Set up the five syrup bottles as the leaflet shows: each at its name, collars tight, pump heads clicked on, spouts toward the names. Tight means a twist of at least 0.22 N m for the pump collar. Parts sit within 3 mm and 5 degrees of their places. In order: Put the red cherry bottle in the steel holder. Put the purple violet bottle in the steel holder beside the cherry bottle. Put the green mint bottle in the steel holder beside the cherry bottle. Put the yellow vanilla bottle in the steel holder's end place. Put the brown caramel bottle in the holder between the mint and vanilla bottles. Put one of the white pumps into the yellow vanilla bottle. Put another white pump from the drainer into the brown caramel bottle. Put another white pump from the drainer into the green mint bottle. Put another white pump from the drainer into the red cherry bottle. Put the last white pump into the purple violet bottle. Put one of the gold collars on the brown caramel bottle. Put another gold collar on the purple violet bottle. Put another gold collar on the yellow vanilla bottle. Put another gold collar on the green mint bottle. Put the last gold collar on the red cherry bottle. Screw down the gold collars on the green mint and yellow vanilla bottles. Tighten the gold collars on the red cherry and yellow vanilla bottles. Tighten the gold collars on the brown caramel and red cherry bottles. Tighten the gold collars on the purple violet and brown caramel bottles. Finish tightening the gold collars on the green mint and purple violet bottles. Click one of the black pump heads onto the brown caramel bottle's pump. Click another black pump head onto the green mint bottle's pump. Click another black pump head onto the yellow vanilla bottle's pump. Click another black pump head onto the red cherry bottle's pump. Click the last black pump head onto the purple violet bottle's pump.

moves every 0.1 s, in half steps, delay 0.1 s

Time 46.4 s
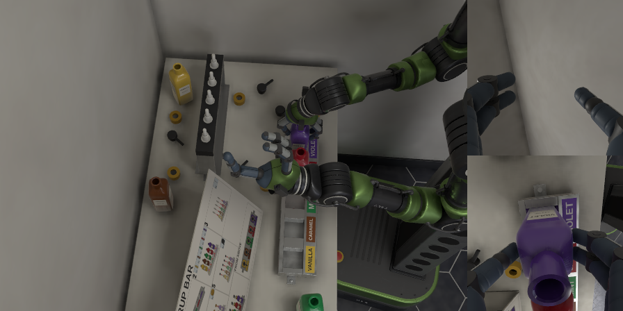C565 R542852431504600500599496490054t500464645i512536647m488535647e637803461 L501725355443418510418554480067t500543646i512459647m488459647e624801356

R502488500500500500500m500507500 L473588449431454446500
R502472500500498500500m500505500 L475596443431456442500
R502444500t500498501m500502500 L481606441435462439500
R502418502 L487610441439468435500
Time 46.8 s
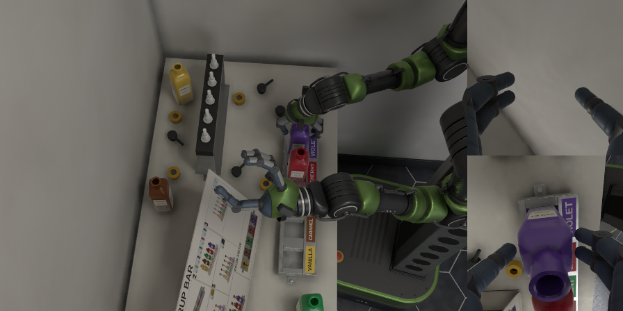C565 R542850431504600500599496490067t500458645i512542647m488542647e637803461 L495741347418446520447558439068t500543646i512458647m488458647e626800358

R500398508 L499614444443474433500
R495392520 L507614444447480431500
R488408537500506500500 L519614447453484430500
R479432557500514500500 L527612447457486430500
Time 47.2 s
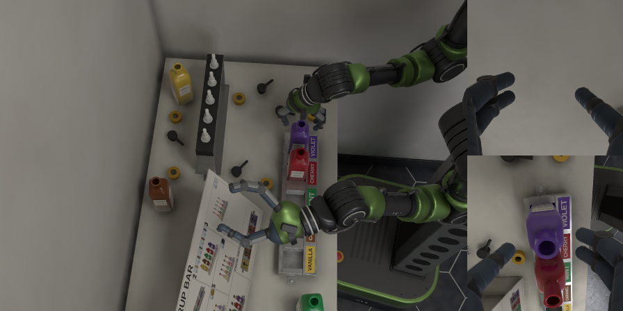C565 R541834433504600500599496491068t500457646i512542647m488542647e633803460 L494761337402488518478548415068t500543646i512458647m488458647e626800360

R468456583500524500500 L537610448463490430500
R457474600502532500500 L543608448465492430500
R455494604502534500500 L551606448469494430500
R457510594502532498500 L557604451471496432500
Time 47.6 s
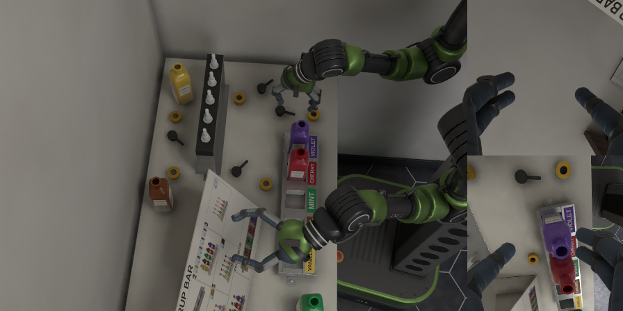C565 R536826446504600499597496477068t500457646i512542647m488542647e628803459 L500781328406531511500532405068t500543646i512458647m488458647e624800361

R469520569500524500500 L563600449475498433500
R482520543502516500500 L569596449479500431500
R495516520 L575592450484502429500
L582590452486502429500
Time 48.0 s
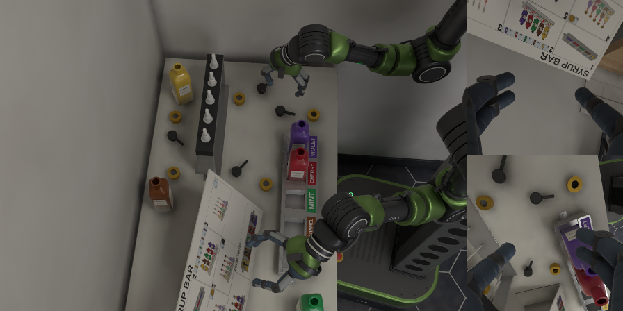C565 R530829458505600498593495464068t500457646i512542647m488542647e625802460 L510799320425566503510516402068t500543646i512458647m488458647e621801361

L588584454489504429500
L592580459492504427500
L596576463498506426500
L600572469502506426500
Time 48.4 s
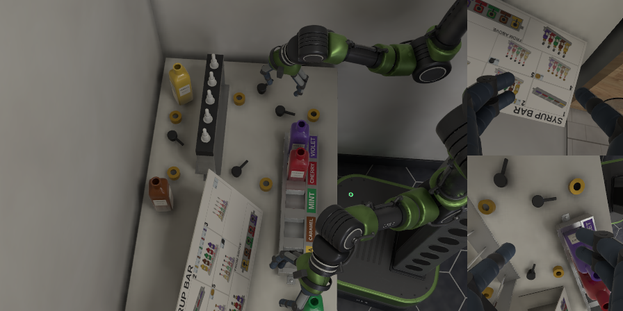C565 R530830458504600499593496463068t500457646i512542647m488542647e625802460 L526814312458591499512505401068t500543646i512458647m488458647e617802361

L593568475505506434500
L581564482505506446500
R502498500 L555554491504504464500
L532542496503502478500
